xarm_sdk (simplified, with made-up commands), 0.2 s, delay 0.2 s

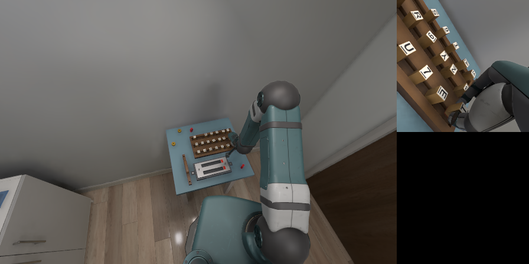R 534 101 46, 17 -21 -96, 86 50 4, 2, tips 15 36 124, 16 60 124, 7 45 63. Base. Head 14 56. Camera 9 191 899, 54 14 -83, 25 -97 0
arm.set_servo_cartesian([534.4, 100.6, 46.4, 177.5, 15.3, 119.6])
arm.set_gripper_position(16)
arm.move_thumb(15.4, 35.8, 123.7)
arm.move_index(15.6, 60.3, 124.5)
arm.move_middle(6.7, 44.9, 62.5)
base.move(0.0, 0.0, 0.0)
head.move(14.4, 56.1)

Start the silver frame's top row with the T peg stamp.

arm.set_servo_cartesian([535.1, 101.6, 41.5, 178.4, 15.8, 120.6])
arm.set_gripper_position(0)
arm.move_thumb(17.4, 45.7, 120.3)
arm.move_index(16.6, 52.3, 122.0)
arm.move_middle(6.7, 44.3, 63.2)
